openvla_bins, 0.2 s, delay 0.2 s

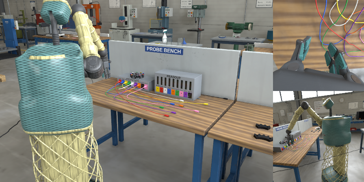R -289 -142 2389, 9 93 35, 56 25 -79, 56. Base. Camera 774, -2 -95 -32

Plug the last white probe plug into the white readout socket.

129 128 127 128 128 128 127 131 128 117
